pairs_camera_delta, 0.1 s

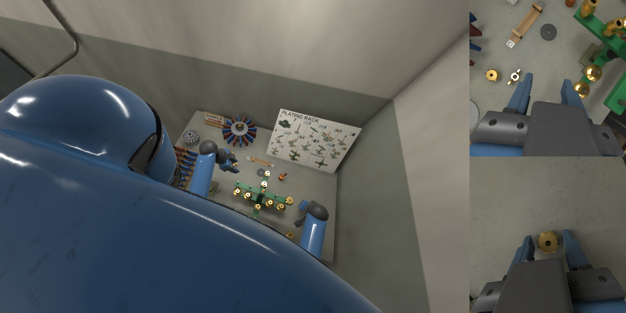R 382 278 854, 22 22 95, 77 56 -31, 50. L 3 50 823, 49 36 80, 14 87 -48, 50. Base. Camera 1752, 0 -48 -88

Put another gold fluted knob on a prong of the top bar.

R: position x=+0 y=+4 z=+5 | base forward=+0 left=+0 turn_left=+0.0
